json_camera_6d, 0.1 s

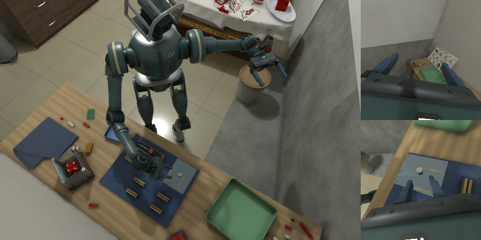R -58 288 1242, 71 37 60, -4 87 -48, 42. L 408 -179 999, 38 87 -32, -92 33 -20, 110. Base. Camera 1308, 1 -48 -88
{"right": {"position": [-0.058, 0.288, 1.242], "rotation": [0.705, -0.319, -0.633, -0.039, 0.875, -0.483], "gripper": 0.042}, "left": {"position": [0.408, -0.179, 0.999], "rotation": [0.069, -0.373, -0.925, -0.921, 0.332, -0.202], "gripper": 0.110}, "base": [0.000, 0.000, 0.000]}

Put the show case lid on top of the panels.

{"right": {"position": [-0.051, 0.289, 1.246], "rotation": [0.705, -0.324, -0.630, -0.030, 0.875, -0.483], "gripper": 0.042}, "left": {"position": [0.408, -0.179, 0.999], "rotation": [0.069, -0.373, -0.925, -0.921, 0.332, -0.203], "gripper": 0.110}, "base": [0.000, 0.000, 0.000]}
